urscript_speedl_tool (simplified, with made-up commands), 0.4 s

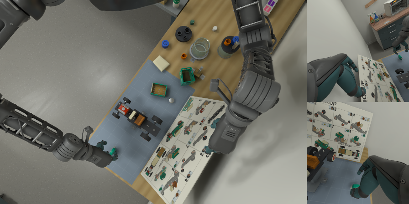R -178 918 -44, 12 96 27, 67 12 -73, 31, tips 15 15 124, 15 78 125, 7 44 74, -10 40 66. L 173 634 4, 0 100 0, 32 0 95, 35, tips 15 -12 124, 15 -81 125, 7 -44 74, -10 -40 66. Base. Camera 1040, 1 99 17, 100 -1 0

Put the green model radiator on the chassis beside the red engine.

right: speedl(in_tool([-0.055, 0.029, 0.050, -0.04, 0.13, -0.57]), a=5)
right: rq_move(173)
right: set_thumb([0.000, 0.000, 0.000])
right: set_index([0.000, 0.000, 0.000])
right: set_middle([0.000, 0.000, 0.000])
right: set_ring([0.000, 0.000, 0.000])
left: speedl(in_tool([0.000, 0.000, 0.000, 0.00, 0.00, 0.00]), a=5)
left: rq_move(161)
left: set_thumb([0.000, 0.000, 0.000])
left: set_index([0.000, 0.000, 0.000])
left: set_middle([0.000, 0.000, 0.000])
left: set_ring([0.000, 0.000, 0.000])
set_base([0.000, 0.000, 0.000])
